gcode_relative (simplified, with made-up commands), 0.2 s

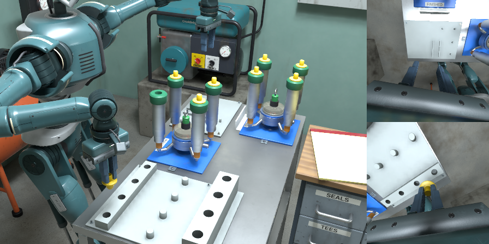R 319 -415 138, 0 0 -100, -54 -84 0, 14. L 479 271 272, 1 -1 -100, -40 -92 0, 42. Base. Camera 650 -1209 783, -15 86 -49, 98 18 2

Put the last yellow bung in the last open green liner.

T1 G91 G1 X5.6 Y31.9 Z29.7 A0.0 B0.0 C0.0 S0.3
